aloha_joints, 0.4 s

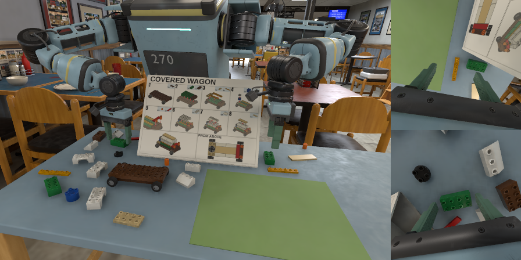R joints 104 38 -119 131 -122 70 -76, 298 -155 29, -1 0 -100, -6 -100 0, 81. L joints 127 97 -124 138 -108 76 143, 287 404 117, 1 0 -100, -99 -16 -1, 81. Torso joints 414. Base. Camera 982 383 401, -88 -29 -37, -32 95 2
[2.217, 1.690, -2.156, 2.400, -1.890, 1.323, 2.492, 0.74, 1.816, 0.671, -2.080, 2.289, -2.129, 1.225, -1.321, 0.74, 0.414, 0.000, 0.000, 0.000]

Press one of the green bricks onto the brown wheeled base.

[2.217, 1.690, -2.156, 2.400, -1.889, 1.323, 2.491, 0.74, 1.806, 0.657, -2.109, 2.264, -2.155, 1.198, -1.314, 0.74, 0.414, 0.000, 0.000, 0.000]
